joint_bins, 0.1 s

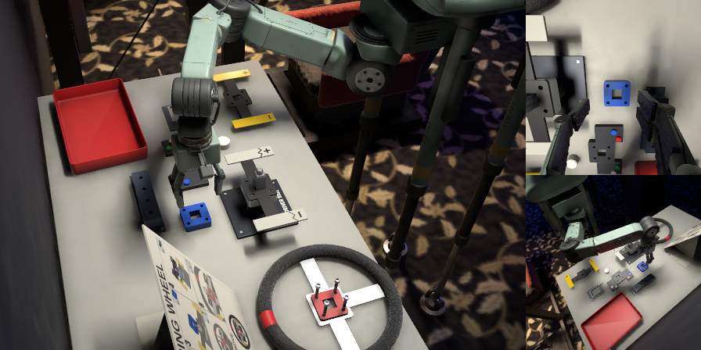R joints 29 107 -82 96 -72 96 -21, 700 186 947, 0 0 -100, 100 0 0, 71. Torso joints 618. Base. Camera 883 1000 1844, -26 -65 -71, -94 33 4

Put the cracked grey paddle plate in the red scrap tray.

125 130 129 133 131 127 137 89 128 128 128 128
